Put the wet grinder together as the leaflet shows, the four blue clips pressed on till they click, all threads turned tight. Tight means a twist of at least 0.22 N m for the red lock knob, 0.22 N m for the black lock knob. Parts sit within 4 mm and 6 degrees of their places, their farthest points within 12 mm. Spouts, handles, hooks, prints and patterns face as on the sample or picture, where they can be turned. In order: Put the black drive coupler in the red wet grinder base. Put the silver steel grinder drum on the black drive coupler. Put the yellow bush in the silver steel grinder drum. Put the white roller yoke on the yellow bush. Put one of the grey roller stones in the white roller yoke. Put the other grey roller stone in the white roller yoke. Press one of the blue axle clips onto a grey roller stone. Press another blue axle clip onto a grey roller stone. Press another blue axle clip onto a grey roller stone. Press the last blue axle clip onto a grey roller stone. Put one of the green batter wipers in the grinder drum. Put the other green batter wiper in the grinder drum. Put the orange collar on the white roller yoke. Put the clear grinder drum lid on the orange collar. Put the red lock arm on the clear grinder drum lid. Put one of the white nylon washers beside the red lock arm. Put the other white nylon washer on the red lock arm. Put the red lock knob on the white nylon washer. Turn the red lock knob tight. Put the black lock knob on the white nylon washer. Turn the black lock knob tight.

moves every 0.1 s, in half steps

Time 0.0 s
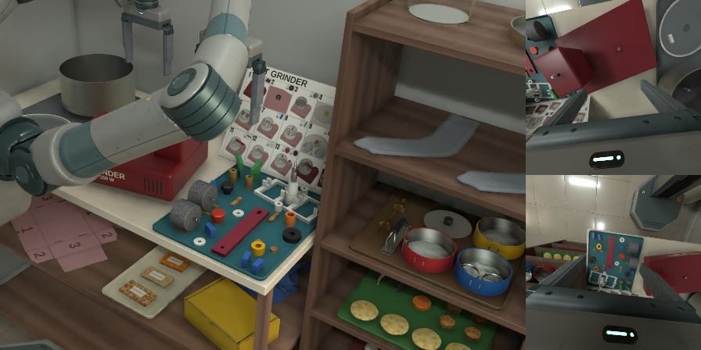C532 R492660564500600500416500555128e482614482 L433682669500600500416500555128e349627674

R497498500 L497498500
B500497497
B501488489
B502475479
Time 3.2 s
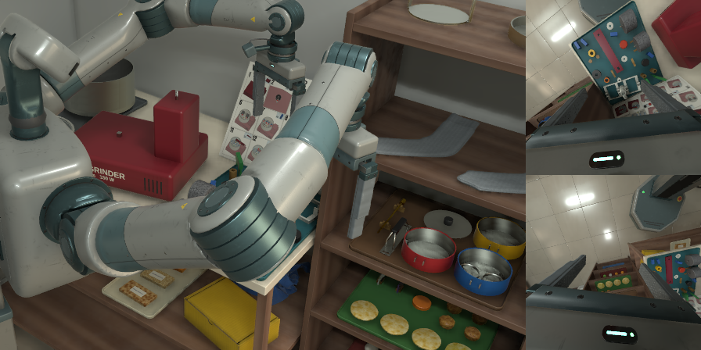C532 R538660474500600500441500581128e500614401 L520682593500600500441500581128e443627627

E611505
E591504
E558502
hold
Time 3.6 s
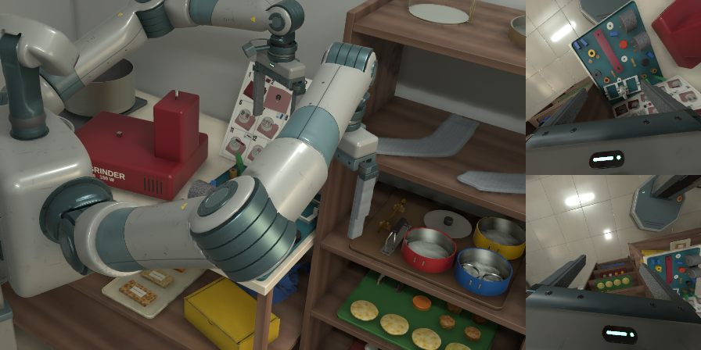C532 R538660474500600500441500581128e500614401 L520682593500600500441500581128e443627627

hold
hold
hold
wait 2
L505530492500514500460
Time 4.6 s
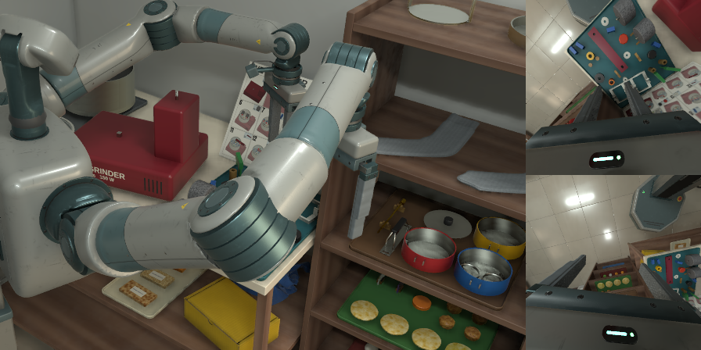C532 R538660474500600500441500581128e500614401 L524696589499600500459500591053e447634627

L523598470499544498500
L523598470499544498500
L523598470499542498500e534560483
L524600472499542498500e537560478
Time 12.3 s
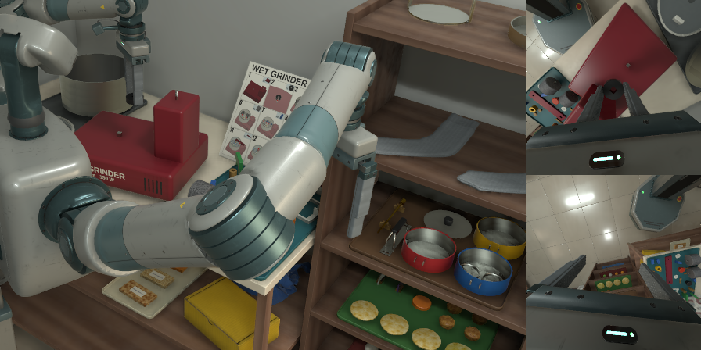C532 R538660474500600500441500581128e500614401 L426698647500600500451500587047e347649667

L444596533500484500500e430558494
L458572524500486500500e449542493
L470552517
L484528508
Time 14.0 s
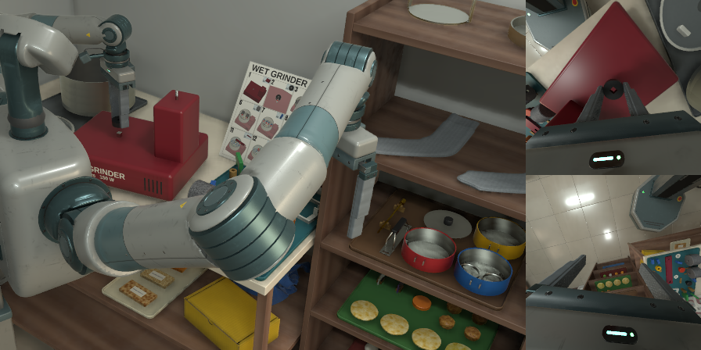C532 R538660474500600500441500581128e500614401 L414719654500600499445501583047e331662664

L486558507
L496538499
L499524498
L499518498
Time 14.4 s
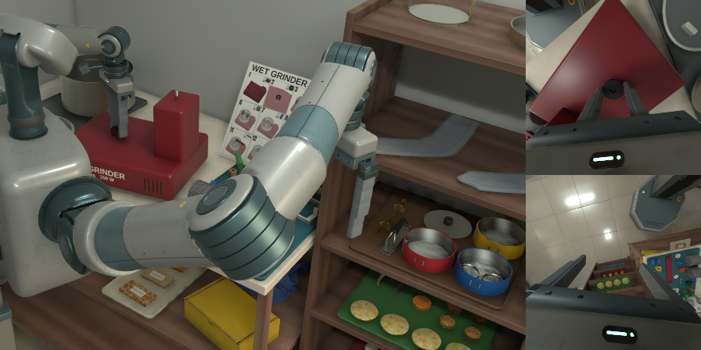C532 R538660474500600500441500581128e500614401 L414726655500600500445500584047e329665664

L497518499
L497518499
L497520499
L497520499
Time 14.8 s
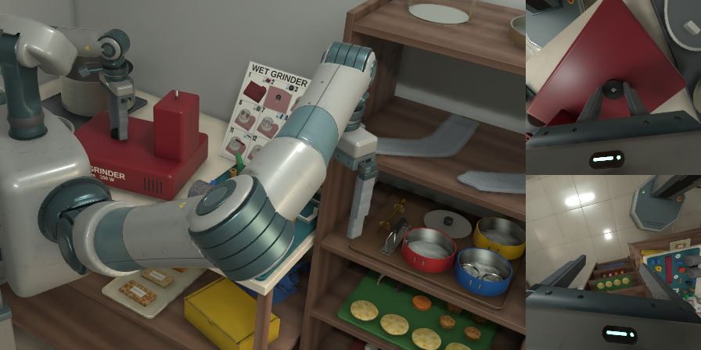C532 R538660474500600500441500581128e500614401 L414728655500600500445500584047e329666664

hold
hold
hold
L499506498
L499500498500500500510
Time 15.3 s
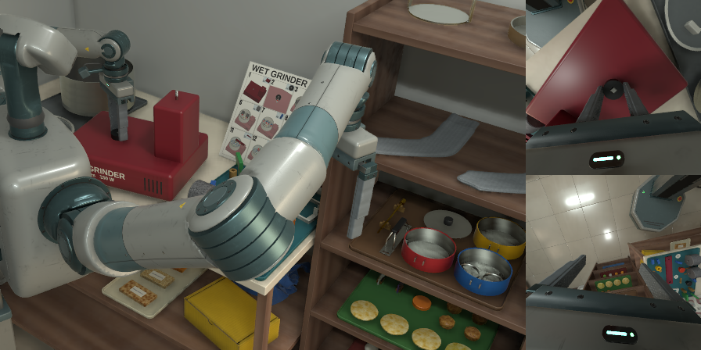C532 R538660474500600500441500581128e500614401 L414729655500600500445500584047e329666664

L501498497
hold
hold
L497490499500498500500
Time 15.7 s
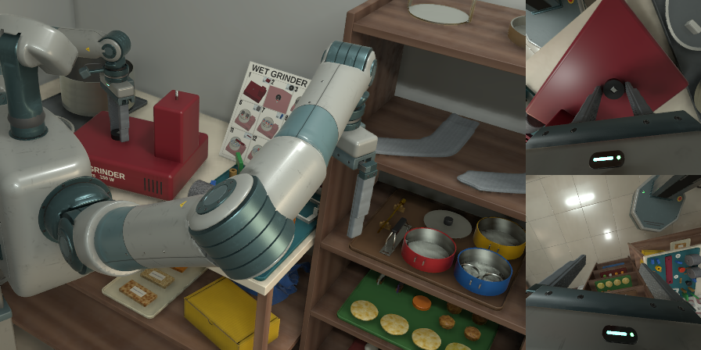C532 R538660474500600500441500581128e500614401 L414729655500600500445500584057e329666664

L495460504500496500500
L492426513500492500500
L485408540501486497500
L473414567501480497500
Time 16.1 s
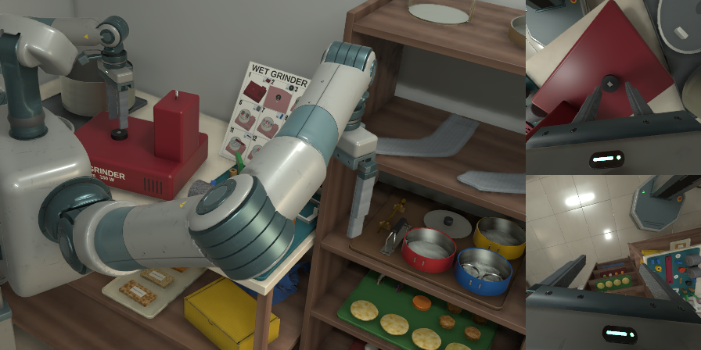C532 R538660474500600500441500581128e500614401 L413720657501600500442500581057e329664663

L464438590503472497500
L458462602506464498481
L456482612506460498500
L454490621506460498500
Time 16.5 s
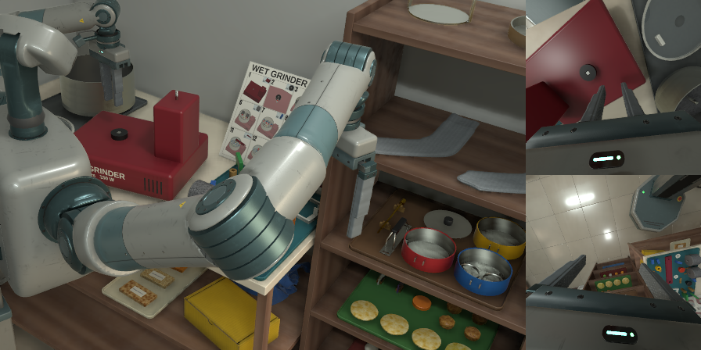C532 R538660474500600500441500581128e500614401 L406711676502600502426500567038e324665661

L451496624506462498500e479502489
L450498627508464497500
L450498627508464497500
L450498627508464497500
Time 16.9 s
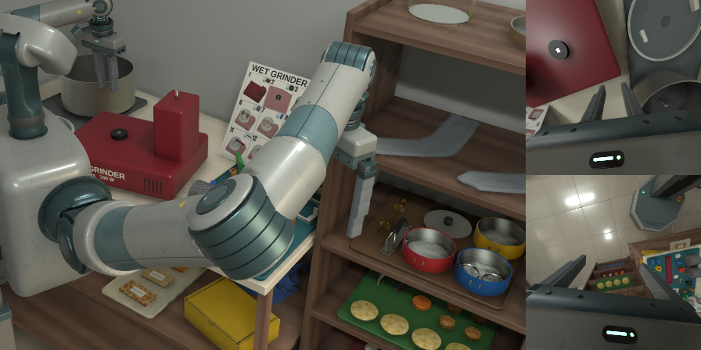C532 R538660474500600500441500581128e500614401 L398711697503600505414500550038e321666660

L450500627508464497500
L450500627508464497500
L452500626508462497500
L451498624508462499500
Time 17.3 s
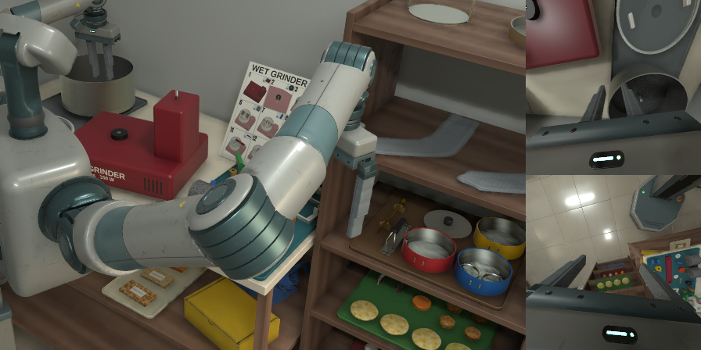C532 R538660474500600500441500581128e500614401 L390711718504600508405501531038e322666661

L451498624508464499500
L453498623506470500500
L454498614506474500500
L460498602506476500500e554478519
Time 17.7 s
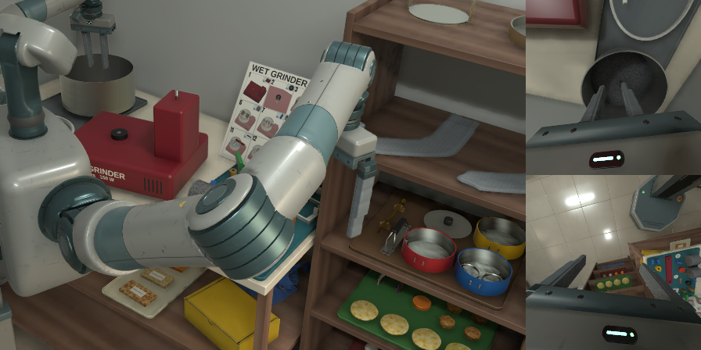C532 R538660474500600500441500581128e500614401 L383711738503599511401501514038e330664664

L470498577507480502500
L479496554507486502500
L488496530505492502500
L494496513
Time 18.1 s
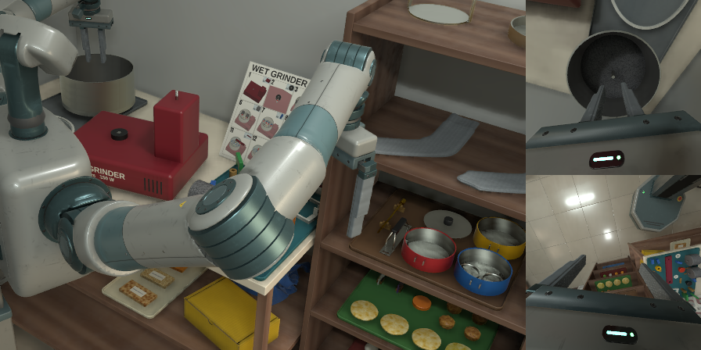C532 R538660474500600500441500581128e500614401 L379711747501599513400500506038e336661666

hold
hold
hold
hold
L499526498
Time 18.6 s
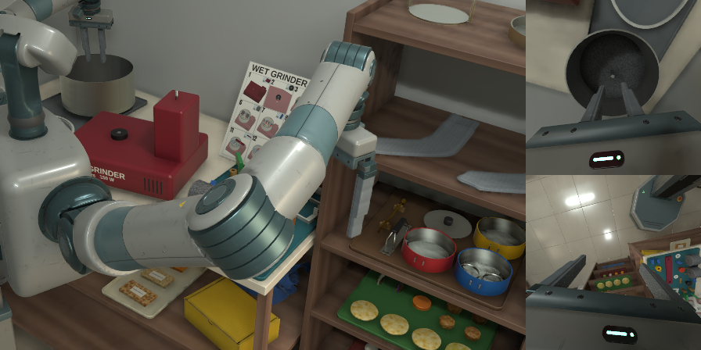C532 R538660474500600500441500581128e500614401 L379711747501599514400500506038e336661666

L499556498
L499580498
L499588498
L501588497
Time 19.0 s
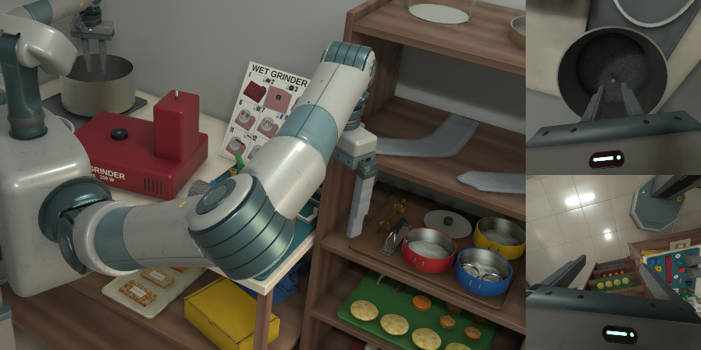C532 R538660474500600500441500581128e500614401 L379722747500599514400499506038e334665666

L501586497
L499582498
L499576498
L499558498
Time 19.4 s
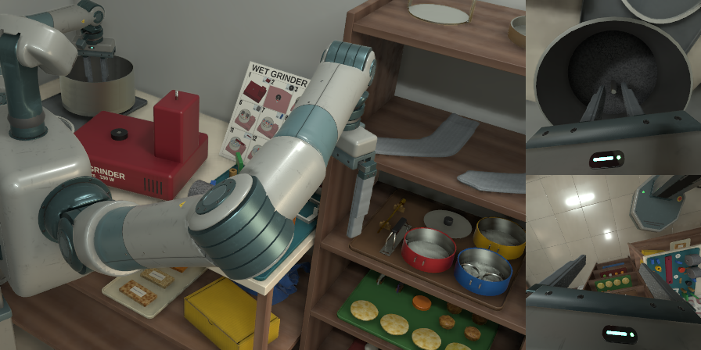C532 R538660474500600500441500581128e500614401 L379737747500599514400499506038e334669666

L501536497
L499516498
hold
hold
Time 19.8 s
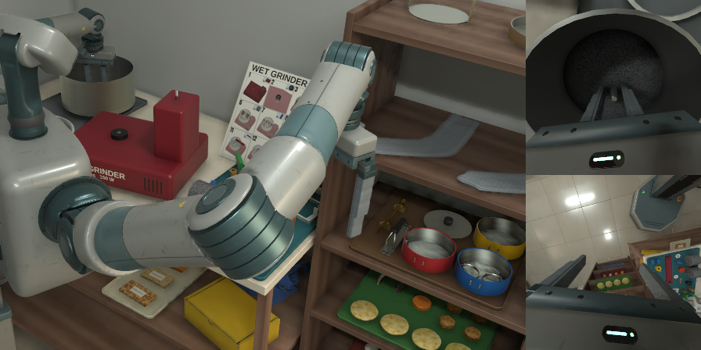C532 R538660474500600500441500581128e500614401 L379742747501599514400500506038e334670666

L499498498499500498462
hold
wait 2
L501496497
L501490497
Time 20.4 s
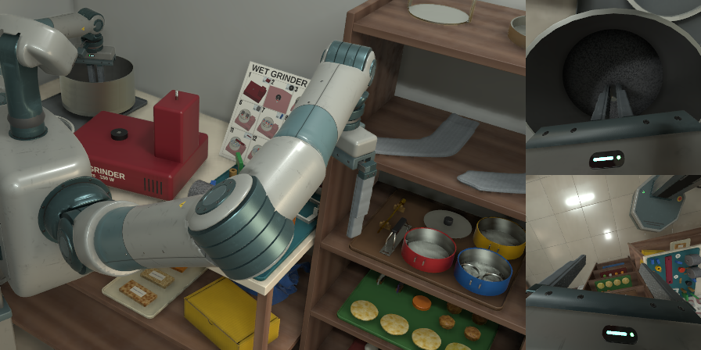C532 R538660474500600500441500581128e500614401 L379742747501599514400500506014e334670666

L501486497
L501480497
L501470497
L501452497
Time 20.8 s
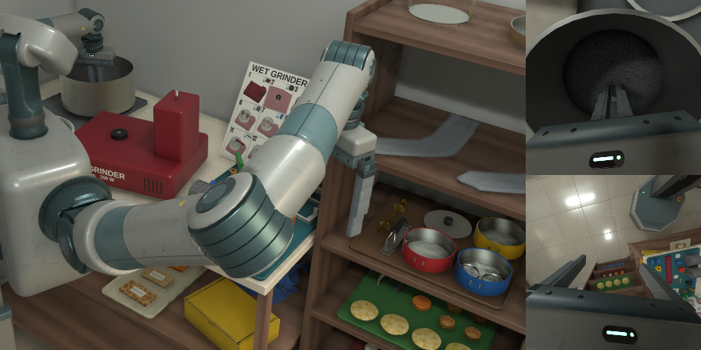C532 R537660475500600500441500581128e500615401 L379742747501599513400500506014e333670665

L501432497502500499500
L502412495e505472502
L504394492
L503414490
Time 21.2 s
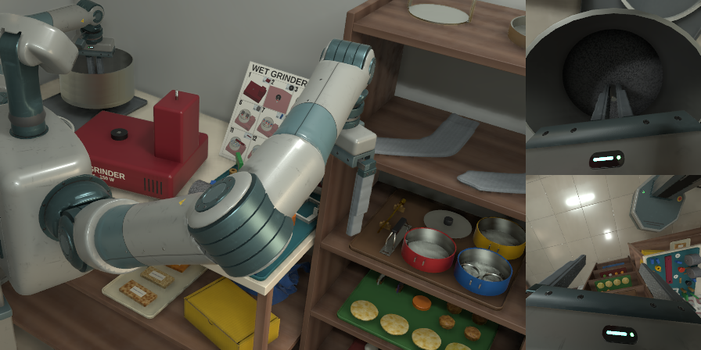C532 R537659475500600500441500581128e500615401 L379733747500599513400500506014e333667665

hold
hold
hold
L501478496
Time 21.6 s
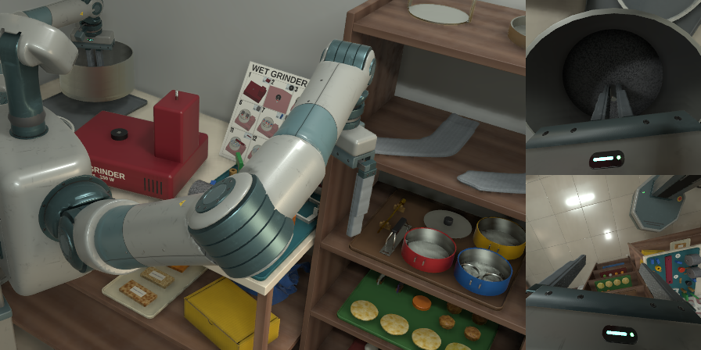C532 R537660475500600500441500581128e500615401 L379729747501599513400500506014e333666665

hold
L504464482
L512444462
L520426444502502499500
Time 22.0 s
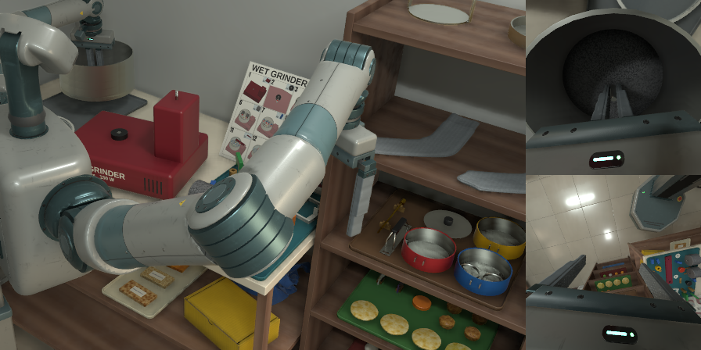C532 R537660475500600500441500581128e500615401 L379727746501599514400500505014e332666665

L524414432
L527416427501504497500
L527422422
L529432417500504500500
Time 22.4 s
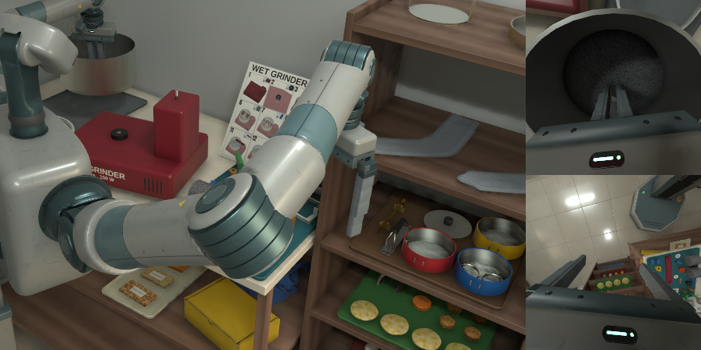C532 R537660475500600500441500581128e500615401 L384717735501599514400500507014e327665663

L530442413
L532450407500504500500
L534458405
L533464403502504499500
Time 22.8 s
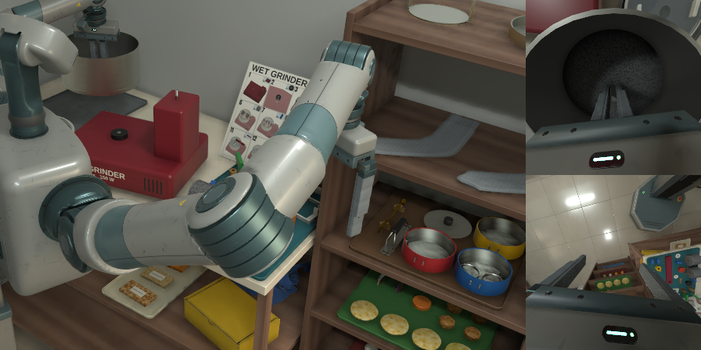C532 R538660475500600500441500581128e500615401 L389711721501599514400500508014e323666661

L534470405502504499500
L534472405
L534476405499504498500
L533480403
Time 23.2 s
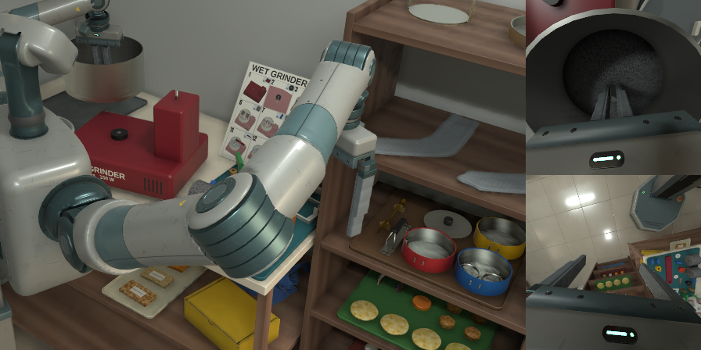C532 R538660475500600500441500581128e500615401 L395709707502599515400500509014e320667660

L533480403500506500500
L533482403
L533482403
L533482403500504500500e510490505
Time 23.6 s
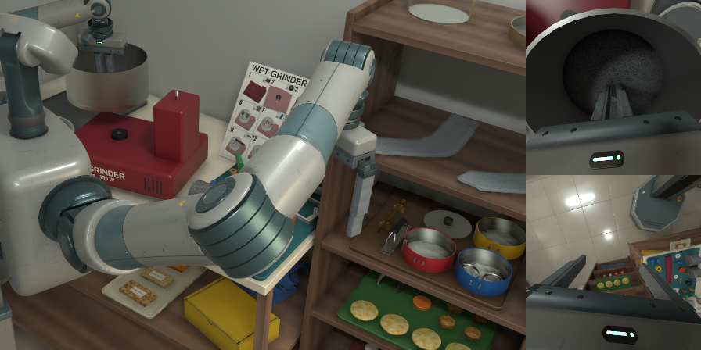C532 R537660475500600500441500581128e500615401 L400709692502599515401500511014e320667660

L535482402e511488507
L533482403500504500500e518484508
L533482403500504500500e525478510
L533482403e528474511
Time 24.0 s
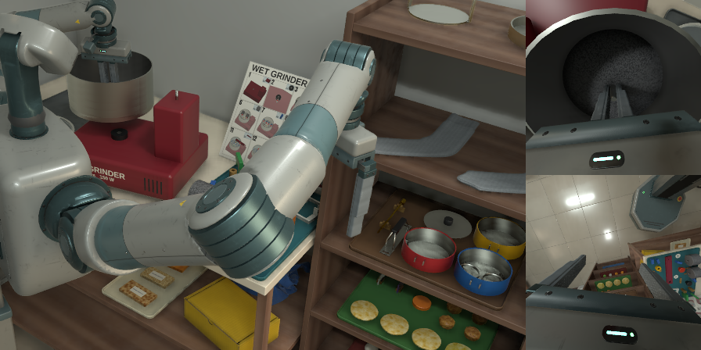C532 R538660475500600500441500581128e500615401 L405709678502599515401500513014e322665661

L535480402500504500500
L532482407
L529482415
L522482430
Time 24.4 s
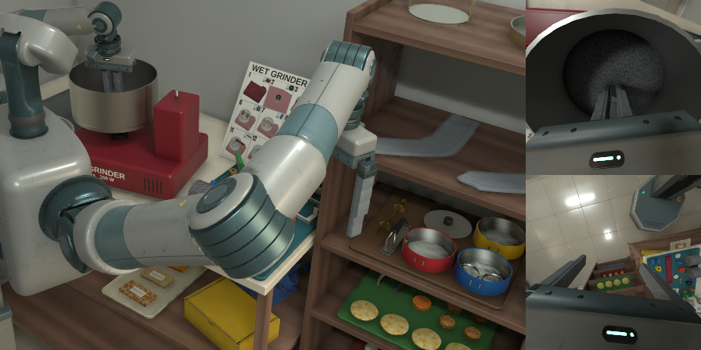C532 R538660475500600500441500581128e500614401 L411709662502599515401500514014e327661663

L515482448500502500500
L509482467
L506484481502502499500
hold
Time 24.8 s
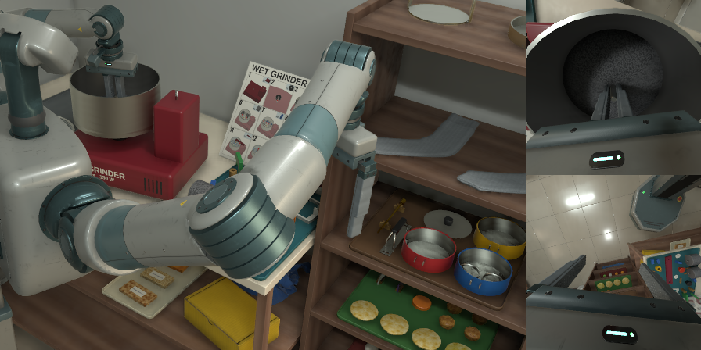C532 R538660475500600500441500581128e500614401 L413709656503599514401500515014e331660664

hold
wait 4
L499480492
hold
hold
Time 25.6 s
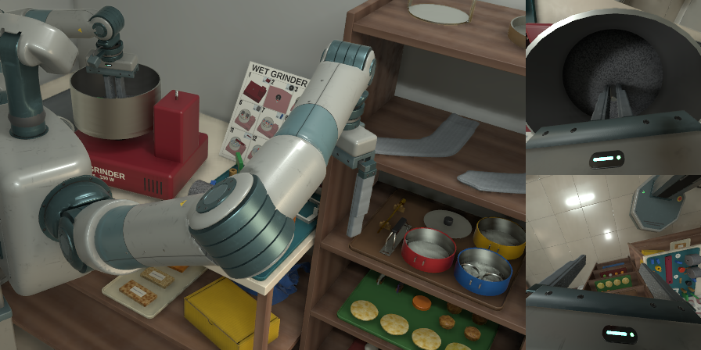C532 R538660475500600500441500581128e500614401 L414709655503599515401500515014e331660664

L500480494
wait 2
L501506497
L501528497500500500500
L499534498
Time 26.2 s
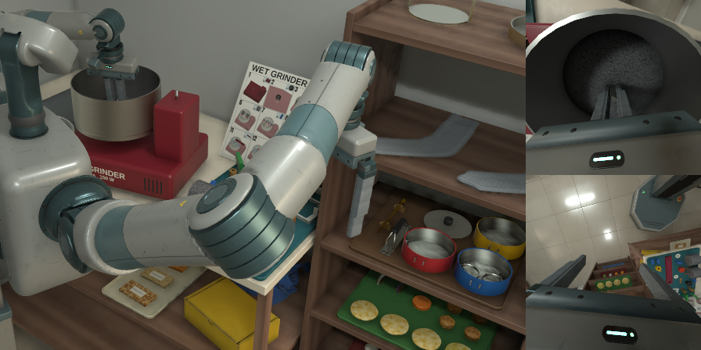C532 R538660475500600500441500581128e500614401 L414712655503599515401501516014e331661664

L499520496
L499504496
L498498494
L498498494
